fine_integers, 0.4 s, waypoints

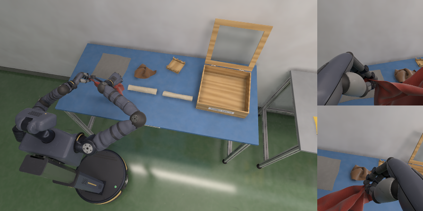R 566 -213 1181, 36 21 -91, 87 -42 25, 0, tips 14 45 122, 23 55 125, 3 53 124, -12 49 122, -27 51 109. L 558 -21 1155, 43 -54 -73, -90 -14 -42, 0, tips 13 -41 124, 23 -50 125, 3 -49 125, -13 -47 121, -28 -49 109. Base. Camera -179 -724 2341, 45 12 -88, 20 -98 -4
56622,-21262,118057,25401,16769,6635,0,1449,4462,12200,2273,5480,12541,326,5334,12407,-1203,4900,12184,-2737,5088,10929,55793,-2108,115482,20182,-19973,11211,0,1337,-4109,12406,2258,-4964,12549,350,-4859,12474,-1287,-4670,12147,-2799,-4881,10947,0,0,0

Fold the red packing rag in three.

56140,-20959,115046,25671,17672,9407,69,1860,6393,11208,1969,4050,11840,443,4840,12123,-1204,4987,12185,-2721,5181,10930,55705,-4349,120693,20298,-22680,12112,0,1680,-5884,11707,1984,-3702,12059,411,-4458,12278,-1287,-4664,12148,-2794,-4877,10947,-1,0,9
